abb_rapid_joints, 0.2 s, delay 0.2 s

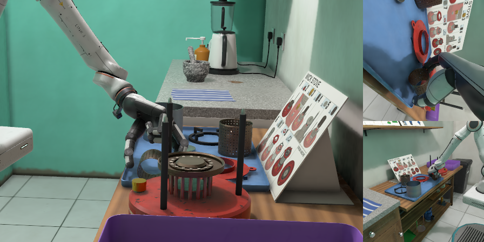R joints -12 17 127 -114 44 66, 623 -54 50, 11 -70 -71, 99 15 0, 95, tips 21 8 177, 34 124 178, 9 124 178, -14 57 94, -30 55 85. Torso joints 446. Camera 901 -1369 492, -15 96 -24, 99 16 3
MoveAbsJ [-12.5,17.4,127.0,-113.8,44.1,66.3], vmax, fine, tool0;
g_MoveTo 95.0;
Set_thumb [21.2,8.1,176.7];
Set_index [33.6,124.4,178.1];
Set_middle [9.1,124.4,178.1];
Set_ring [-13.9,57.0,93.8];
Set_little [-30.4,55.3,84.5];
Set_torso [446.2];

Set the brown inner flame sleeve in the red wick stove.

MoveAbsJ [-12.4,17.4,127.1,-114.2,44.0,66.5], vmax, fine, tool0;
g_MoveTo 81.6;
Set_thumb [21.2,17.1,176.7];
Set_index [33.6,116.4,178.1];
Set_middle [9.1,115.9,178.1];
Set_ring [-14.0,57.1,94.5];
Set_little [-30.2,55.3,85.3];
